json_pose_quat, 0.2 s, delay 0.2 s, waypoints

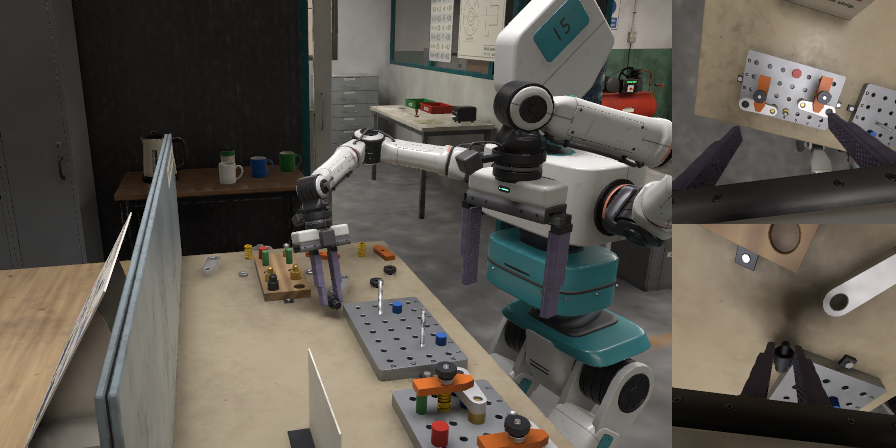R 507 -199 887, -1 34 -94, -100 -4 0, 27. L 499 360 1126, 0 0 -100, 17 -99 0, 128. Base. Camera 1066 964 1476, -42 -86 -30, -90 44 0
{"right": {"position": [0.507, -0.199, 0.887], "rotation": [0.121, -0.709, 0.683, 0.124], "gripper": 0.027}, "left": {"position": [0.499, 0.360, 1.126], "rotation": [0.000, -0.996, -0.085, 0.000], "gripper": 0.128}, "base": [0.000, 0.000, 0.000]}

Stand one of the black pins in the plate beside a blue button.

{"right": {"position": [0.569, -0.190, 0.907], "rotation": [0.109, -0.766, 0.619, 0.135], "gripper": 0.000}}
